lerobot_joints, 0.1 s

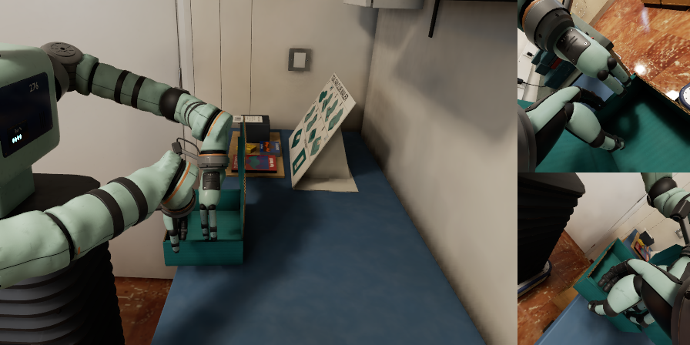R joints 58 59 -55 109 119 -74 -21, 413 -125 931, 0 -3 -100, -8 100 -3, 26, tips 13 17 105, 17 57 103, 3 57 103. L joints 75 20 -59 80 100 -87 10, 468 -69 940, -1 20 -98, -12 97 20, 62, tips 12 -2 105, 17 -76 106, 3 -78 105. Torso joints 267. Base. Camera 578 -764 1382, -1 91 -42, 100 2 2
{"right_j1.pos": 57.8, "right_j2.pos": 58.6, "right_j3.pos": -55.4, "right_j4.pos": 108.5, "right_j5.pos": 118.5, "right_j6.pos": -74.1, "right_j7.pos": -20.8, "right_grip.pos": 33, "right_thumb_x.pos": 12.5, "right_thumb_y.pos": 17.4, "right_thumb_z.pos": 104.7, "right_index_x.pos": 17.3, "right_index_y.pos": 56.5, "right_index_z.pos": 103.1, "right_middle_x.pos": 3.4, "right_middle_y.pos": 56.5, "right_middle_z.pos": 103.2, "left_j1.pos": 74.8, "left_j2.pos": 20.0, "left_j3.pos": -58.8, "left_j4.pos": 79.7, "left_j5.pos": 100.3, "left_j6.pos": -86.7, "left_j7.pos": 10.2, "left_grip.pos": 77, "left_thumb_x.pos": 12.3, "left_thumb_y.pos": -2.5, "left_thumb_z.pos": 104.7, "left_index_x.pos": 17.3, "left_index_y.pos": -75.9, "left_index_z.pos": 105.5, "left_middle_x.pos": 2.6, "left_middle_y.pos": -78.4, "left_middle_z.pos": 104.9, "t1.pos": 267.2, "forward.pos": 0.0, "left.pos": 0.0, "turn_left.pos": 0.0}

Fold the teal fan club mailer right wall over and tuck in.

{"right_j1.pos": 57.3, "right_j2.pos": 58.0, "right_j3.pos": -56.5, "right_j4.pos": 107.5, "right_j5.pos": 116.9, "right_j6.pos": -74.4, "right_j7.pos": -21.2, "right_grip.pos": 45, "right_thumb_x.pos": 12.9, "right_thumb_y.pos": 17.9, "right_thumb_z.pos": 104.8, "right_index_x.pos": 18.3, "right_index_y.pos": 66.0, "right_index_z.pos": 107.1, "right_middle_x.pos": 3.4, "right_middle_y.pos": 66.6, "right_middle_z.pos": 106.6, "left_j1.pos": 75.2, "left_j2.pos": 18.6, "left_j3.pos": -60.6, "left_j4.pos": 77.0, "left_j5.pos": 100.8, "left_j6.pos": -88.5, "left_j7.pos": 10.1, "left_grip.pos": 82, "left_thumb_x.pos": 12.9, "left_thumb_y.pos": -3.2, "left_thumb_z.pos": 104.7, "left_index_x.pos": 19.3, "left_index_y.pos": -86.9, "left_index_z.pos": 103.9, "left_middle_x.pos": 3.8, "left_middle_y.pos": -75.1, "left_middle_z.pos": 107.0, "t1.pos": 265.0, "forward.pos": 0.0, "left.pos": 0.0, "turn_left.pos": 0.0}
